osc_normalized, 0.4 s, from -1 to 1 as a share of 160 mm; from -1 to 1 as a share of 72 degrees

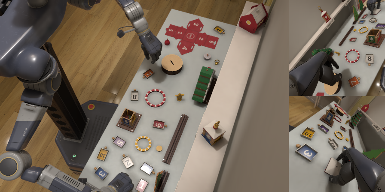R 364 -420 16, 1 1 -100, 42 91 2, 36, tips 15 11 125, 14 80 126, 7 44 69, -9 41 61, -21 40 55. L 374 146 153, 0 0 -100, -80 60 0, 8, tips 15 -30 124, 16 -63 125, 7 -44 75, -10 -41 66, -22 -39 60. Base. Camera 566 -665 1208, -14 49 -86, 98 21 -4

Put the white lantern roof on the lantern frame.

[-0.004, 0.008, 0.171, 0.000, 0.000, 0.000, 0.57, 0.000, 0.000, 0.000, 0.000, 0.000, 0.000, 0.000, 0.000, 0.000, 0.000, 0.000, 0.000, 0.000, 0.000, 0.000, 0.000, 0.000, 0.000, 0.000, 0.000, 0.000, 0.84, 0.000, 0.000, 0.000, 0.000, 0.000, 0.000, 0.000, 0.000, 0.000, 0.000, 0.000, 0.000, 0.000, 0.000, 0.000, 0.000, 0.000, 0.000]
